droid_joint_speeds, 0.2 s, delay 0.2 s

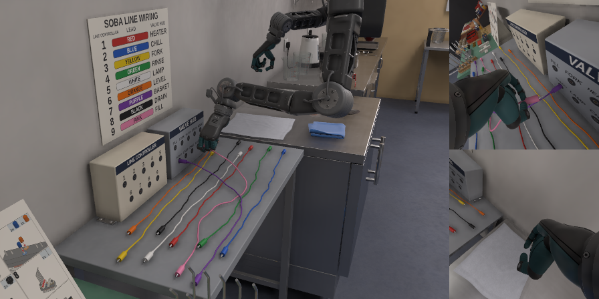R joints -9 68 -21 142 32 -75 57, 335 -258 264, -21 1 -98, 98 0 -21, 4, tips 17 33 106, 18 61 108, 6 43 74, -10 40 66. L joints -4 23 -18 103 -7 -86 100, 445 299 104, 12 -22 -97, -28 -94 18, 0, tips 17 -37 106, 21 -53 108, 7 -45 62, -11 -44 55. Torso joints 629. Base. Camera 83 1600 672, 21 -90 -39, -97 -23 0

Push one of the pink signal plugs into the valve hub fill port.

[0.00, 0.00, 0.00, 0.00, 0.00, 0.00, 0.00, 0.95, 0.000, 0.000, 0.000, 0.000, 0.000, 0.000, 0.000, 0.000, 0.000, 0.000, 0.000, 0.000, 0.30, -0.15, 0.04, -0.38, -0.06, -0.09, 0.10, 1.00, -0.003, 0.012, 0.008, -0.005, -0.010, 0.009, 0.000, 0.000, 0.000, 0.000, 0.000, 0.000, 0.000, 0.000, 0.000, 0.00]
